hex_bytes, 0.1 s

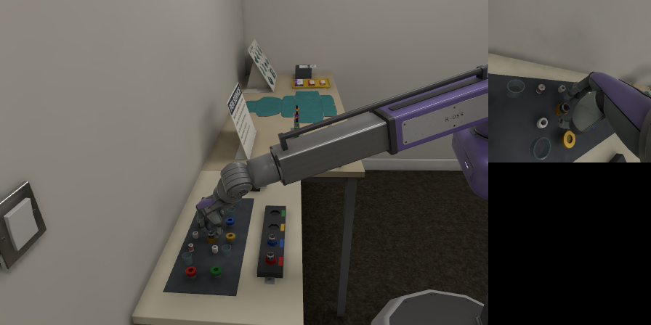R -131 635 827, 0 100 0, -69 0 72, 32, tips 15 23 122, 24 70 123, 6 70 123, -9 31 79, -18 32 70. Base. Camera 671, -3 46 89, 100 6 0

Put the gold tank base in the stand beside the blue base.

80180282A800800800BD78008008008007E88008007EB800800800800800800800800800800
